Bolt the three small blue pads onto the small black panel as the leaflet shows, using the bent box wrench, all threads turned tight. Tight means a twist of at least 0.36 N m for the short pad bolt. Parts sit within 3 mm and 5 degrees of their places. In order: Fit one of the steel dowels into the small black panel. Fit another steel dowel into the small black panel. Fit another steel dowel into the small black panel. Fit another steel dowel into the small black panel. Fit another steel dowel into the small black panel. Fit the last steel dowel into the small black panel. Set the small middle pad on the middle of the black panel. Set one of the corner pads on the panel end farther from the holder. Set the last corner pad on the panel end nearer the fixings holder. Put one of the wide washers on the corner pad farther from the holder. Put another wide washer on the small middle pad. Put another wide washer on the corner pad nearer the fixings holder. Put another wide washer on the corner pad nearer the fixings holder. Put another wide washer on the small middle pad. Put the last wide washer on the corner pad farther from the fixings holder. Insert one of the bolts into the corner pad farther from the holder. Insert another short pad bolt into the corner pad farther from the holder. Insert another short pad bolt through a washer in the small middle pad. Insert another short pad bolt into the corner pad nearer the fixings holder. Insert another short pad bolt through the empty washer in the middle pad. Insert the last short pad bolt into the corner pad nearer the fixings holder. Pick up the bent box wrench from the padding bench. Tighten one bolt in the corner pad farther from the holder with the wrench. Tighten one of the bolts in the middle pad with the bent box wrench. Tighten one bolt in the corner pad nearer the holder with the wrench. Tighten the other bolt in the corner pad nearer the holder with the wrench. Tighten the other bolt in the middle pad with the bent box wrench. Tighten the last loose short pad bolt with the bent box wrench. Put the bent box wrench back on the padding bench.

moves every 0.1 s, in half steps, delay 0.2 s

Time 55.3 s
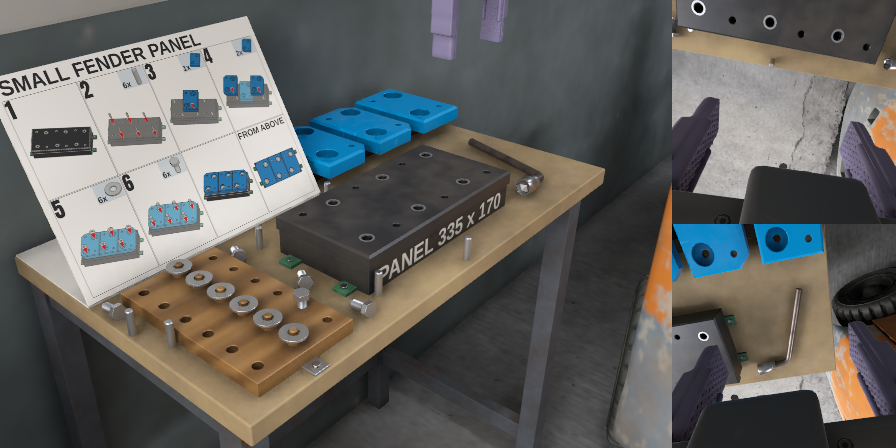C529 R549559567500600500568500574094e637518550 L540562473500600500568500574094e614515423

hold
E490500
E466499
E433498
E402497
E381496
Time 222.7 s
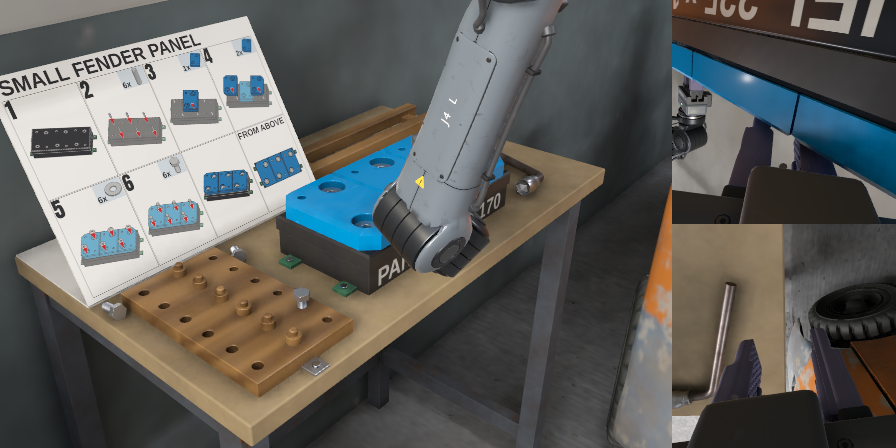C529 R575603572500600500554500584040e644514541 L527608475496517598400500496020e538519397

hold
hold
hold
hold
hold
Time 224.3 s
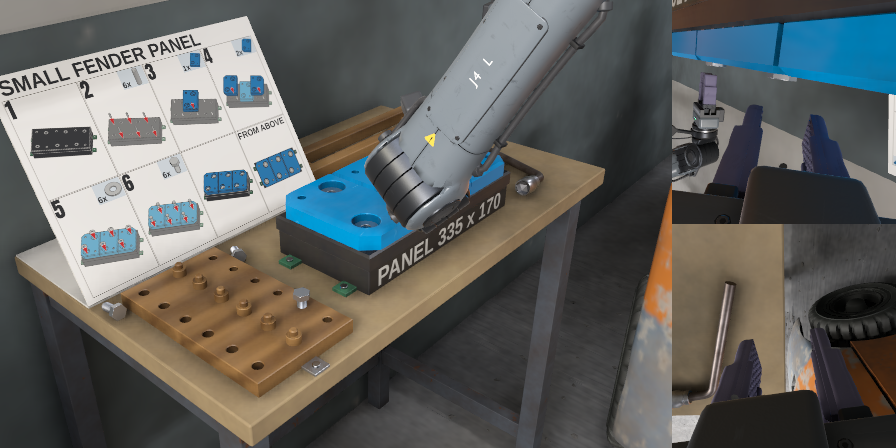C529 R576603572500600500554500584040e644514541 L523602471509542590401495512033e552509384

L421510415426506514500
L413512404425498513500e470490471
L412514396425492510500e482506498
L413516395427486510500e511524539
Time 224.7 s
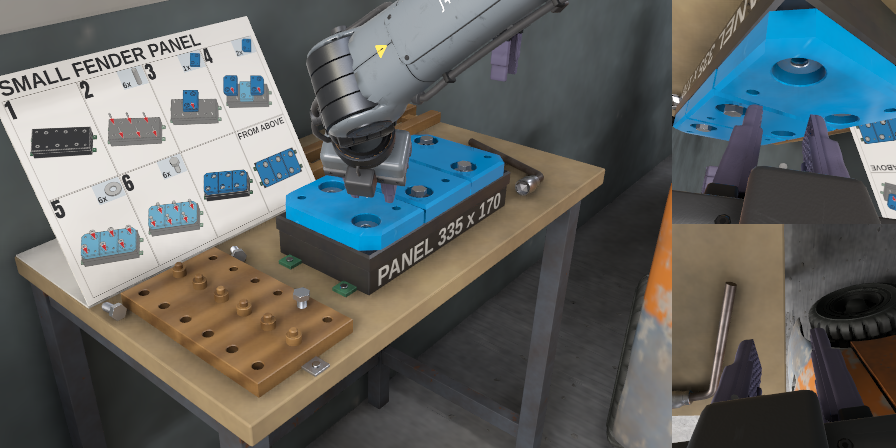C529 R575603572500600500554500584040e644514541 L507604453509584553403495524033e548505375

L435528410440484506500e518528552
L457540431455486504500e506524541
L476552460474492502500e495518527
L495554486490496501500
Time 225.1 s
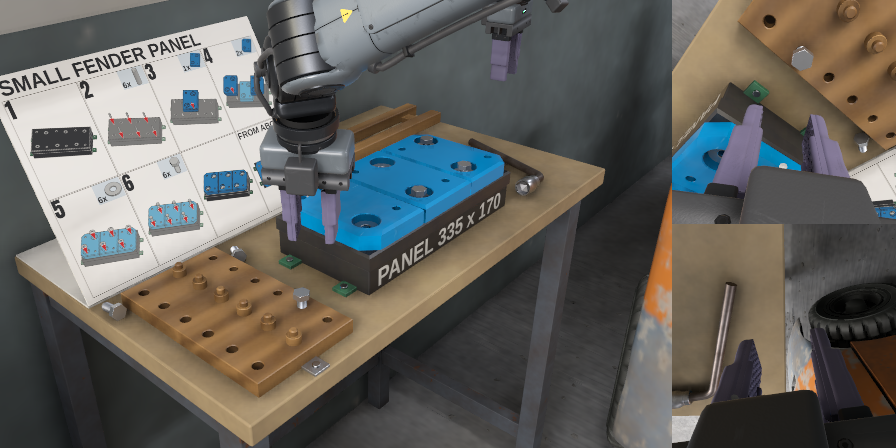C529 R575603572500600500554500584040e644514541 L490609432501600508401500515033e550510384

L501536499
hold
hold
hold
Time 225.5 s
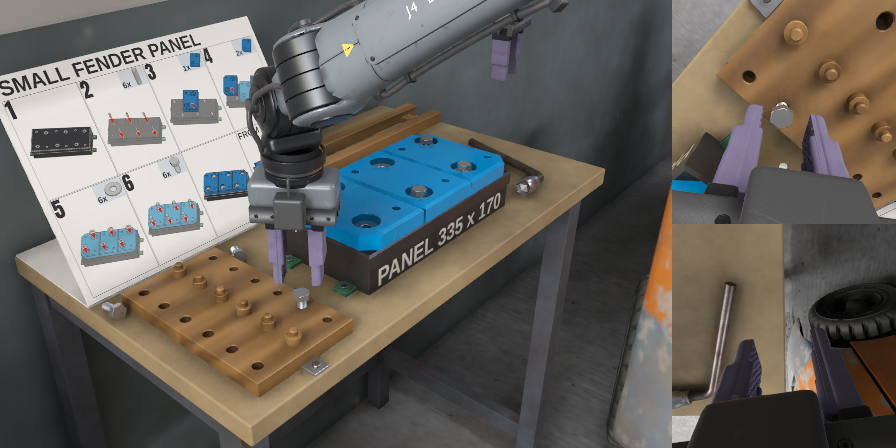C529 R575603572500600500554500584040e644514541 L488617428500600500401500512033e547512385

L503516509
L504532513501502499500
L502534511
L501528504500500500494
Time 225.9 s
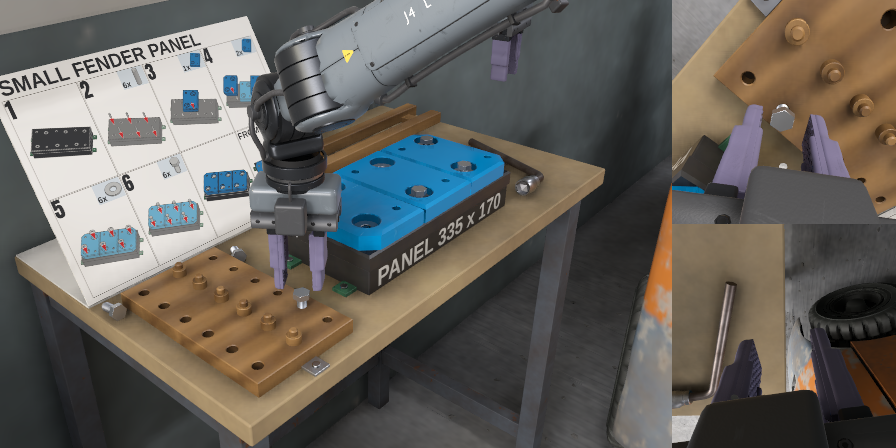C529 R575603572500600500554500584040e644514541 L488621430500600500401500512033e546513387

L501516501
L500504500
L500500500500500500494
L500500500500500500494
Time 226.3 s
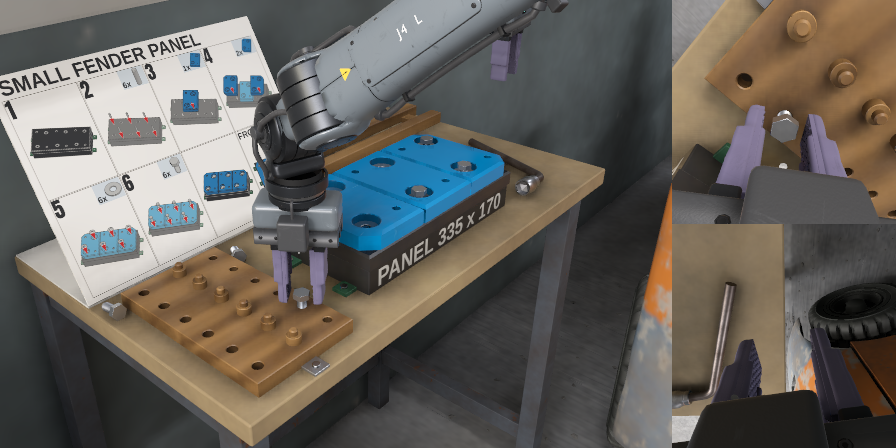C529 R575603572500600500554500584040e644514541 L488625431500600500401500513027e544514388

L500500500500500500494
L500500500500500500494
hold
L500500500500500500494
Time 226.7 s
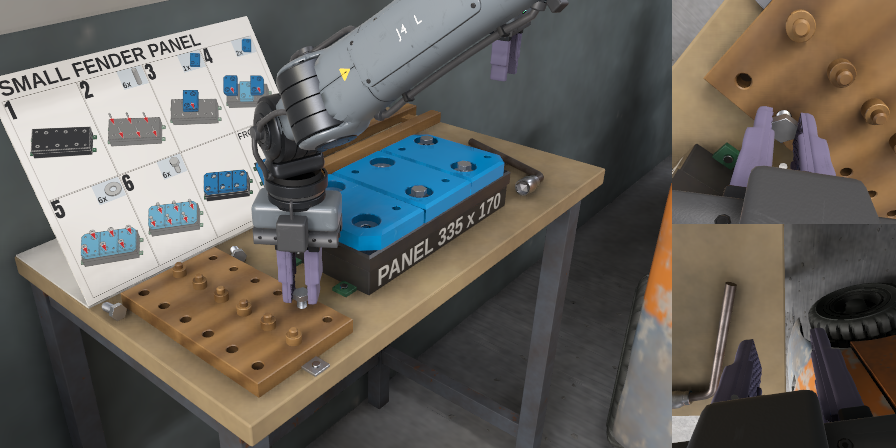C529 R575603572500600500554500584040e644514541 L488625431500600500401500513018e544514388

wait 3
L501478499
L501454499
L505428506500504500500e529484484
L515416516500510500500e532480484
L539428545500530500500e515480475
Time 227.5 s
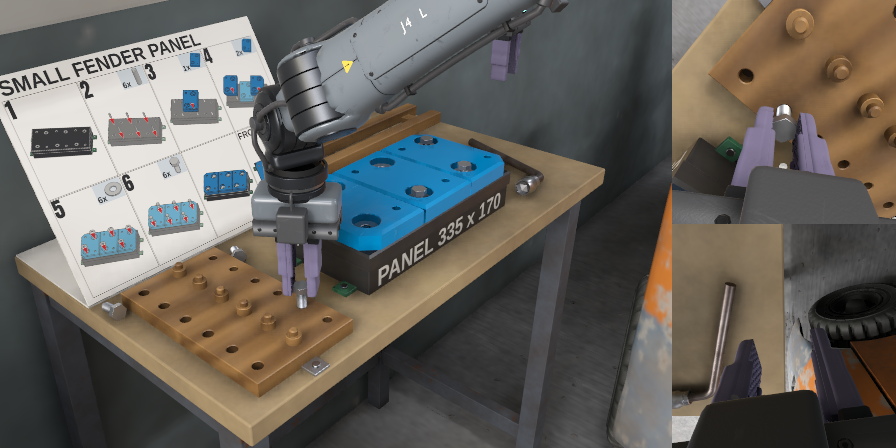C529 R575603572500600500554500584040e644514541 L489618431500600500401500513018e548512386

L565444576500550500500e484482463
L578456586500556500500e457488460
L574466579501552499500e442498473
L552496556501538499500
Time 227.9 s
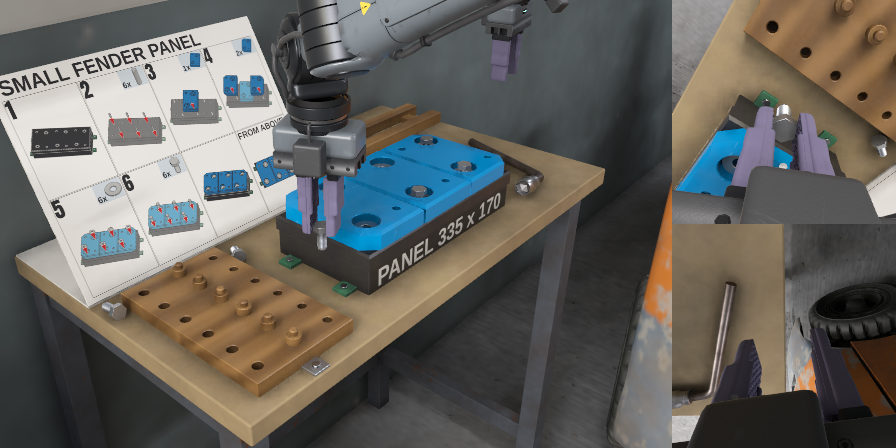C529 R575603572500600500554500584040e644514541 L499603443500600500408500539018e545508378

L529524531501522499500
L512524513
hold
L500500500500500500500
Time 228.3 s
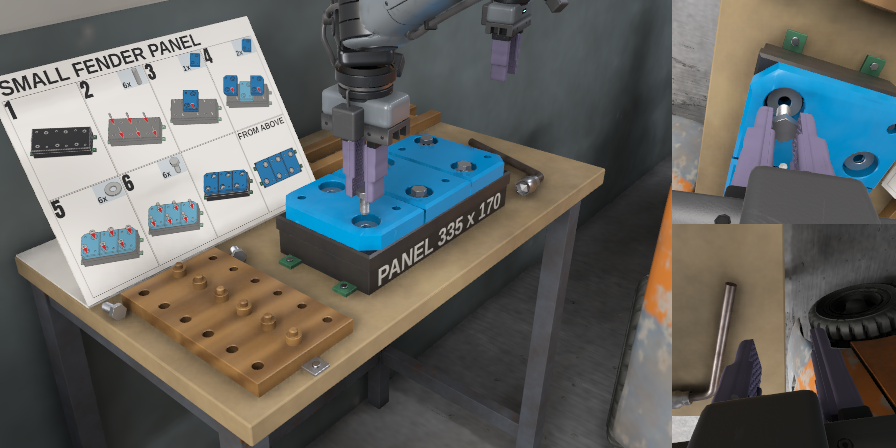C529 R575603572500600500554500584040e644514541 L509604454500600500421500561018e536509377

L500500500
hold
hold
hold
L499506501497500500500
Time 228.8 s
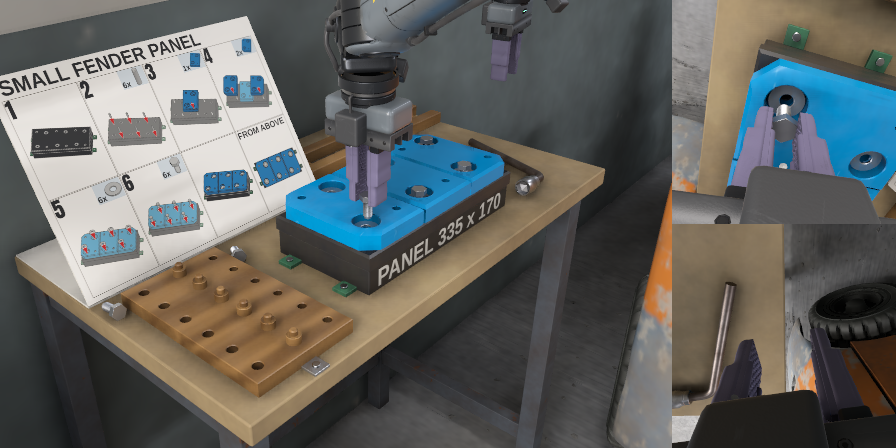C529 R575603572500600500554500584040e644514541 L509604454500600501421500561018e536510377

L497512500496500501500
L499514501
L499514501
L501512501
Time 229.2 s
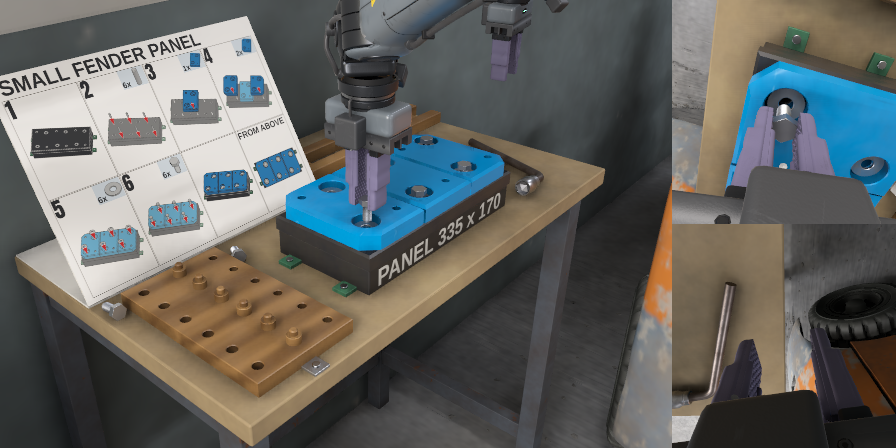C529 R575603572500600500554500584040e644514541 L509606454500600499421501561018e534510378

L500508500
L499504499
L501504499
L501506499
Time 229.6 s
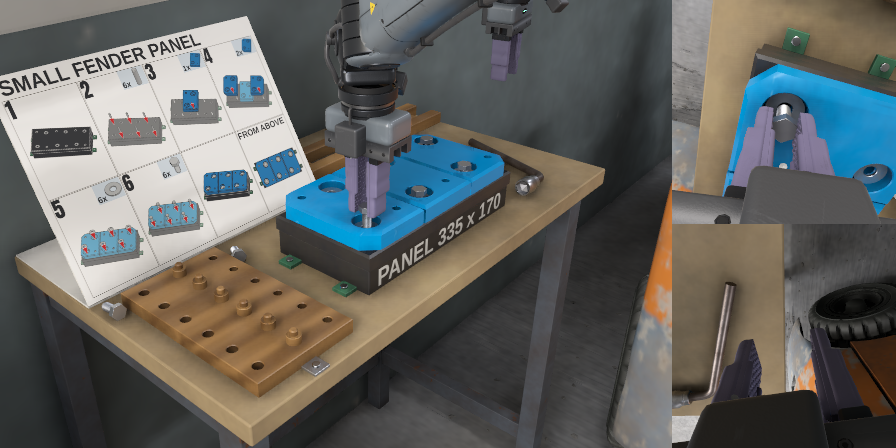C529 R575603572500600500554500584040e644514541 L509608454500600499421501561018e533511379

L501508499
L500510500
L500512500
L500508500
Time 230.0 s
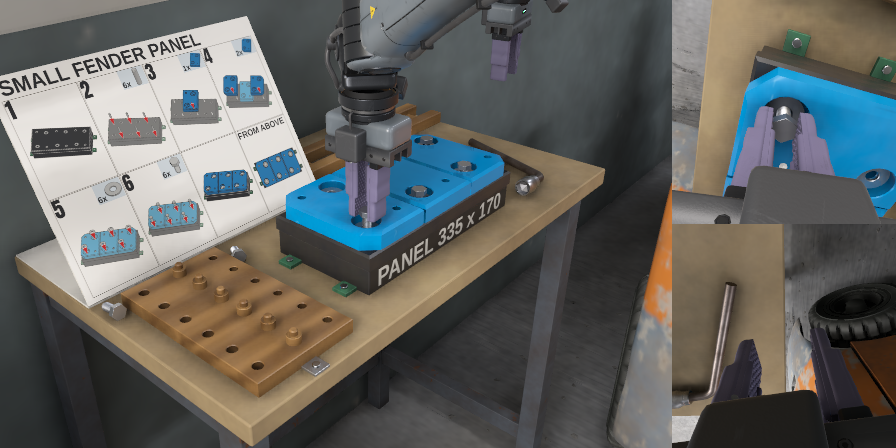C529 R575603572500600500554500584040e644514541 L509610454500600499421501561018e532511379

L501504499
hold
hold
L500500500500498500512
